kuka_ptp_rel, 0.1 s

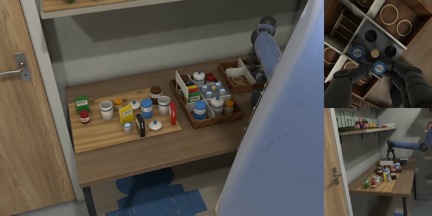R joints 12 25 45 77 32 -105 108, 492 -908 70, -1 0 -100, -99 16 1, 19, tips 0 -21 176, 15 21 177, -15 21 177. Torso joints 933. Base. Camera 2 521 1021, 48 -62 -63, -80 -60 -2

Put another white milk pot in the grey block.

GRIP(23.0)
SET_thumb({thumb_x 0.0, thumb_y -3.2, thumb_z 0.6})
SET_index({index_x 0.0, index_y 3.0, index_z 0.7})
SET_middle({middle_x 0.0, middle_y 3.0, middle_z 0.7})
